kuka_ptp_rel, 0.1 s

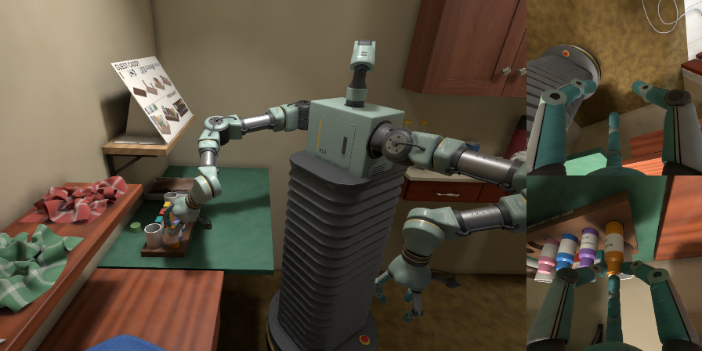R joints 85 19 -108 81 89 -109 96, 629 -209 913, 37 -51 -78, 93 23 30, 15, tips 0 -19 146, 16 9 146, -8 5 143. L joints 23 97 -51 138 95 -79 -50, 245 417 904, 0 0 -100, 50 87 0, 60, tips 0 38 146, 33 -19 146, -33 -19 146. Torso joints 410. Base. Camera 857 648 1511, -52 -74 -43, -82 57 4

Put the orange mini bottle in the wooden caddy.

R: PTP_REL {A1 -0.14, A2 -0.05, A3 0.00, A4 -0.13, A5 -0.16, A6 0.11, A7 -0.05}
R: GRIP(0.1)
L: GRIP(59.8)
